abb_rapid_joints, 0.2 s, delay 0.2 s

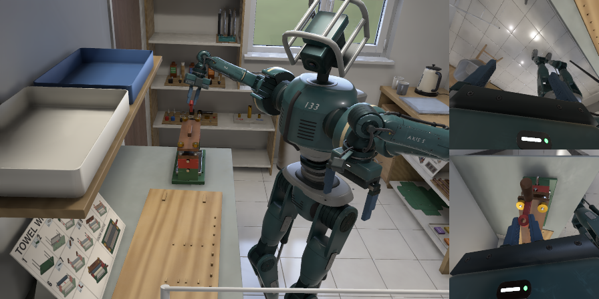R joints 118 128 -90 102 -86 99 83, 203 -607 268, 36 13 -93, -90 31 -30, 20. L joints 19 104 5 121 115 -103 33, 298 388 370, 0 0 -100, 0 -100 0, 110. Torso joints 486. Base. Camera 952 855 887, -48 -74 -47, -85 52 4
T_ROB_R: MoveAbsJ [117.6,127.5,-90.4,101.8,-86.0,98.9,83.0], vmax, fine, tool0;
T_ROB_R: g_MoveTo 19.5;
T_ROB_L: MoveAbsJ [19.2,104.3,5.1,121.4,115.0,-103.1,32.5], vmax, fine, tool0;
T_ROB_L: g_MoveTo 110.0;
Set_torso [486.2];
Set_base [0.0,0.0,0.0];

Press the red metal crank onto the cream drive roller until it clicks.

T_ROB_R: MoveAbsJ [121.6,132.4,-102.5,80.5,-74.3,96.3,62.3], vmax, fine, tool0;
T_ROB_R: g_MoveTo 0.0;
T_ROB_L: MoveAbsJ [18.9,104.5,5.3,121.3,115.1,-103.1,32.5], vmax, fine, tool0;
Set_base [0.0,-0.1,0.0];
